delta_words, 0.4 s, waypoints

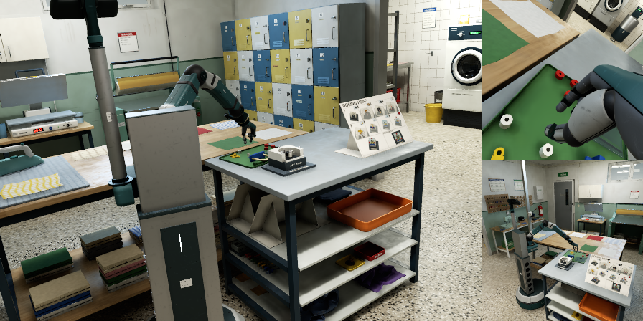R -5 540 2125, -14 97 18, 76 -1 66, 12, tips 15 27 125, 15 66 126, 6 43 74. Base. Camera 624, -2 29 96, 100 8 0

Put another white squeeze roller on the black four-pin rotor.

R left 44 down 8 away 32 tipnear 3 ccw 8 tipright 1 close 1t500500500i500500500m500500500 B500500500
